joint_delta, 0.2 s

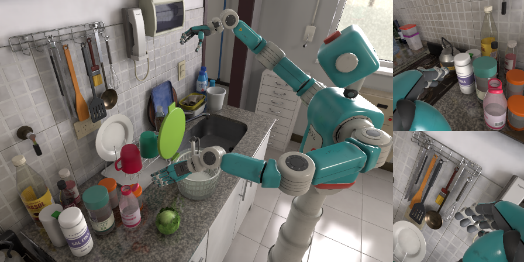R joints 125 36 -85 38 -93 64 -149, 486 -258 589, 46 32 -83, 86 -39 33, 52, tips 10 0 82, 14 62 83, 3 62 83, -8 63 80, -18 62 71. L joints 81 22 -84 53 -128 36 -90, 549 81 305, 37 -56 -74, -87 -50 -5, 63, tips 10 24 71, 14 -86 73, 2 -87 72, -8 -87 70, -20 -82 56. Torso joints 592. Camera 502 626 818, -5 -83 -56, -100 4 3

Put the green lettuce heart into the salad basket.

R498506512512488505506501t500500500i500500500m500500500r500500500l500501500 L503506497513494504512500t500500500i499498498r500500500l501500500 T479
